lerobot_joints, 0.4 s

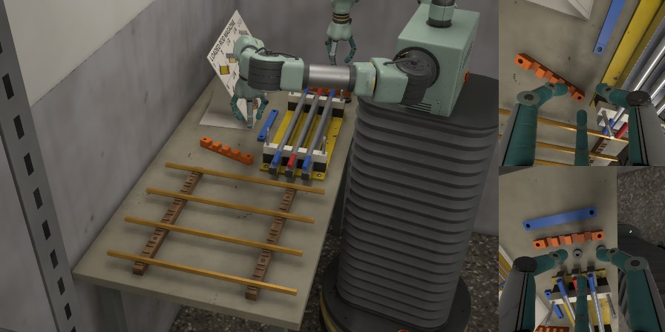R joints 102 64 -108 121 -119 98 57, 403 -323 133, -1 0 -100, -85 52 0, 50, tips 0 -33 147, 29 17 146, -29 17 147. L joints 98 33 -108 95 -111 90 -87, 525 166 115, 0 -1 -100, -52 -85 1, 50, tips 0 33 147, 28 -17 147, -29 -17 147. Torso joints 389. Base. Camera -200 1649 1119, 36 -73 -58, -90 -44 0
{"right_j1.pos": 102.3, "right_j2.pos": 64.3, "right_j3.pos": -107.7, "right_j4.pos": 121.4, "right_j5.pos": -118.9, "right_j6.pos": 98.5, "right_j7.pos": 57.3, "right_grip.pos": 36, "right_thumb_x.pos": 0.0, "right_thumb_y.pos": -33.0, "right_thumb_z.pos": 146.6, "right_index_x.pos": 28.9, "right_index_y.pos": 16.6, "right_index_z.pos": 146.5, "right_middle_x.pos": -28.9, "right_middle_y.pos": 16.7, "right_middle_z.pos": 147.0, "left_j1.pos": 98.1, "left_j2.pos": 32.7, "left_j3.pos": -107.8, "left_j4.pos": 94.9, "left_j5.pos": -110.5, "left_j6.pos": 89.9, "left_j7.pos": -87.5, "left_grip.pos": 35, "left_thumb_x.pos": 0.0, "left_thumb_y.pos": 32.9, "left_thumb_z.pos": 146.7, "left_index_x.pos": 28.5, "left_index_y.pos": -16.8, "left_index_z.pos": 146.6, "left_middle_x.pos": -28.7, "left_middle_y.pos": -16.6, "left_middle_z.pos": 146.6, "t1.pos": 388.8, "forward.pos": 0.0, "left.pos": 0.0, "turn_left.pos": 0.0}

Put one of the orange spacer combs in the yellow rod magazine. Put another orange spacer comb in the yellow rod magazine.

{"right_j1.pos": 93.8, "right_j2.pos": 61.5, "right_j3.pos": -103.9, "right_j4.pos": 115.8, "right_j5.pos": -121.9, "right_j6.pos": 95.7, "right_j7.pos": 90.7, "right_grip.pos": 35, "right_thumb_x.pos": 0.0, "right_thumb_y.pos": -33.1, "right_thumb_z.pos": 146.6, "right_index_x.pos": 29.1, "right_index_y.pos": 16.6, "right_index_z.pos": 146.4, "right_middle_x.pos": -29.0, "right_middle_y.pos": 16.7, "right_middle_z.pos": 147.0, "left_j1.pos": 94.3, "left_j2.pos": 31.8, "left_j3.pos": -108.1, "left_j4.pos": 77.4, "left_j5.pos": -109.4, "left_j6.pos": 89.6, "left_j7.pos": -84.3, "left_grip.pos": 35, "left_thumb_x.pos": 0.0, "left_thumb_y.pos": 32.8, "left_thumb_z.pos": 146.4, "left_index_x.pos": 29.0, "left_index_y.pos": -16.1, "left_index_z.pos": 146.5, "left_middle_x.pos": -28.3, "left_middle_y.pos": -16.2, "left_middle_z.pos": 146.5, "t1.pos": 390.4, "forward.pos": 0.0, "left.pos": -0.1, "turn_left.pos": 0.0}
